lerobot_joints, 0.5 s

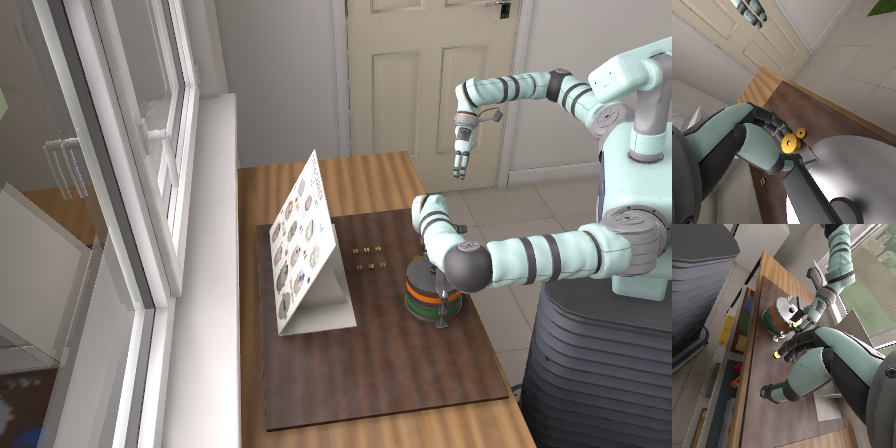R joints 54 77 -39 111 136 -81 -20, 429 -225 1015, 1 0 -100, 8 100 0, 48, tips 13 9 105, 20 69 106, 5 69 105. L joints 87 49 -85 102 100 -46 10, 476 23 929, 0 2 -100, -31 95 2, 28, tips 12 -20 104, 20 -60 106, 6 -60 106. Torso joints 256. Base. Camera 279 1259 1954, 26 -75 -61, -95 -30 -4
{"right_j1.pos": 53.8, "right_j2.pos": 77.0, "right_j3.pos": -38.7, "right_j4.pos": 111.4, "right_j5.pos": 136.1, "right_j6.pos": -81.4, "right_j7.pos": -20.5, "right_grip.pos": 59, "right_thumb_x.pos": 12.9, "right_thumb_y.pos": 9.3, "right_thumb_z.pos": 104.7, "right_index_x.pos": 20.3, "right_index_y.pos": 69.3, "right_index_z.pos": 105.6, "right_middle_x.pos": 5.4, "right_middle_y.pos": 69.4, "right_middle_z.pos": 105.5, "left_j1.pos": 86.5, "left_j2.pos": 49.0, "left_j3.pos": -85.2, "left_j4.pos": 101.9, "left_j5.pos": 99.8, "left_j6.pos": -45.6, "left_j7.pos": 10.2, "left_grip.pos": 34, "left_thumb_x.pos": 12.4, "left_thumb_y.pos": -19.6, "left_thumb_z.pos": 104.3, "left_index_x.pos": 19.8, "left_index_y.pos": -60.2, "left_index_z.pos": 105.6, "left_middle_x.pos": 5.5, "left_middle_y.pos": -59.7, "left_middle_z.pos": 106.0, "t1.pos": 256.0, "forward.pos": 0.0, "left.pos": 0.0, "turn_left.pos": 0.0}

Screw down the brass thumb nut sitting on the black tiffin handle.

{"right_j1.pos": 53.9, "right_j2.pos": 77.0, "right_j3.pos": -38.6, "right_j4.pos": 111.4, "right_j5.pos": 136.2, "right_j6.pos": -81.5, "right_j7.pos": -20.5, "right_grip.pos": 59, "right_thumb_x.pos": 12.9, "right_thumb_y.pos": 9.5, "right_thumb_z.pos": 104.7, "right_index_x.pos": 20.3, "right_index_y.pos": 69.3, "right_index_z.pos": 105.6, "right_middle_x.pos": 5.4, "right_middle_y.pos": 69.8, "right_middle_z.pos": 105.5, "left_j1.pos": 87.9, "left_j2.pos": 42.7, "left_j3.pos": -85.7, "left_j4.pos": 113.6, "left_j5.pos": 69.4, "left_j6.pos": -82.5, "left_j7.pos": 109.2, "left_grip.pos": 36, "left_thumb_x.pos": 12.2, "left_thumb_y.pos": -19.5, "left_thumb_z.pos": 104.3, "left_index_x.pos": 19.7, "left_index_y.pos": -60.4, "left_index_z.pos": 105.6, "left_middle_x.pos": 5.5, "left_middle_y.pos": -60.7, "left_middle_z.pos": 105.0, "t1.pos": 255.6, "forward.pos": 0.0, "left.pos": 0.0, "turn_left.pos": 0.0}
